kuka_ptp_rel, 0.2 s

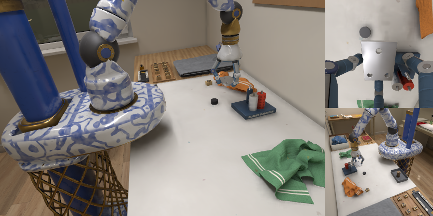R joints -26 36 -14 105 12 41 30, 504 120 120, 0 -1 -100, 91 -41 1, 58, tips 0 -39 146, 33 19 146, -29 17 145. Torso joints 580. Base. Camera 184 -614 463, 4 87 -49, 98 -12 -13

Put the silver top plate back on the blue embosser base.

PTP_REL {A1 5.11, A2 3.13, A3 0.02, A4 -7.16, A5 0.00, A6 3.96, A7 -4.08}
GRIP(43.4)
SET_index({index_x 0.5, index_y -1.7, index_z 0.0})
SET_middle({middle_x -1.9, middle_y -0.5, middle_z 0.6})
